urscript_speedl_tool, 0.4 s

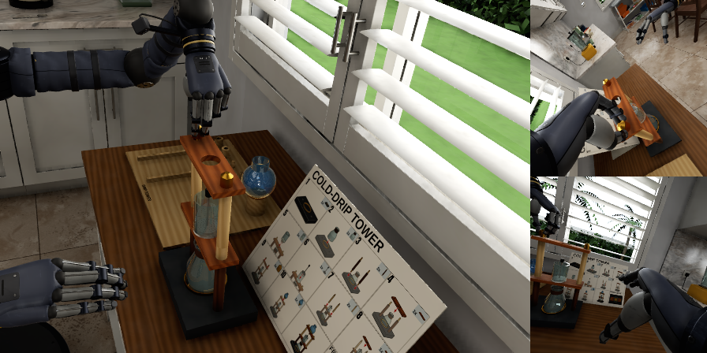R -199 522 469, 48 73 49, 82 -57 5, 96, tips 15 -12 123, 21 106 124, 4 106 125, -13 107 122, -28 104 102. L -84 438 824, 1 100 -2, -36 2 93, 13, tips 14 -30 125, 24 -58 125, 8 -59 126, -10 -43 56, -22 -42 51. Base. Camera 1562, 6 55 84, 99 -10 0

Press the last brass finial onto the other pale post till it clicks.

speedl(in_tool([0.000, 0.000, 0.000, 0.00, 0.00, 0.00]), a=5) # right
rq_move(0) # right
set_thumb([0.000, 0.000, 0.000]) # right
set_index([0.000, 0.000, 0.000]) # right
set_middle([0.000, 0.000, 0.000]) # right
set_ring([0.000, 0.000, 0.000]) # right
set_little([0.000, 0.000, 0.000]) # right
speedl(in_tool([0.000, 0.000, 0.004, 0.00, 0.00, 0.00]), a=5) # left
rq_move(254) # left
set_thumb([0.003, -0.003, -0.003]) # left
set_index([0.000, 0.000, 0.000]) # left
set_middle([-0.001, 0.002, -0.002]) # left
set_ring([0.000, 0.000, 0.000]) # left
set_little([0.000, 0.000, 0.000]) # left
set_base([0.000, 0.000, 0.000])
